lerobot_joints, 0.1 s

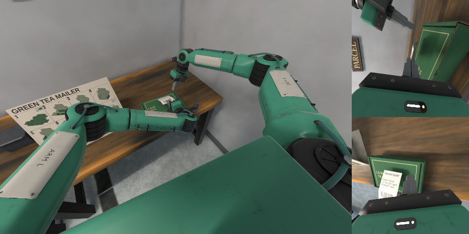R joints 82 44 -92 73 103 -70 10, 711 -280 925, 5 33 -94, 28 -91 -31, 0. L joints 77 -16 -115 80 9 -97 26, 604 -201 931, 97 6 -24, -24 -2 -97, 0. Torso joints 663. Base. Head -24 52. Camera 125 -33 1447, 56 -25 -79, -40 -91 0
{"right_j1.pos": 82.2, "right_j2.pos": 43.8, "right_j3.pos": -91.9, "right_j4.pos": 73.5, "right_j5.pos": 102.8, "right_j6.pos": -69.5, "right_j7.pos": 9.8, "right_grip.pos": 0, "left_j1.pos": 77.3, "left_j2.pos": -15.6, "left_j3.pos": -115.0, "left_j4.pos": 80.1, "left_j5.pos": 9.2, "left_j6.pos": -97.1, "left_j7.pos": 26.2, "left_grip.pos": 0, "t1.pos": 663.3, "forward.pos": 0.0, "left.pos": 0.0, "turn_left.pos": 0.0, "pan.pos": -23.9, "tilt.pos": 51.9}

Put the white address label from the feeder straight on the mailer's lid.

{"right_j1.pos": 81.1, "right_j2.pos": 43.4, "right_j3.pos": -91.0, "right_j4.pos": 72.1, "right_j5.pos": 103.7, "right_j6.pos": -69.2, "right_j7.pos": 5.2, "right_grip.pos": 0, "left_j1.pos": 77.3, "left_j2.pos": -15.6, "left_j3.pos": -115.0, "left_j4.pos": 80.1, "left_j5.pos": 9.2, "left_j6.pos": -97.1, "left_j7.pos": 26.2, "left_grip.pos": 0, "t1.pos": 663.4, "forward.pos": 0.0, "left.pos": -0.1, "turn_left.pos": 0.0, "pan.pos": -23.8, "tilt.pos": 51.9}
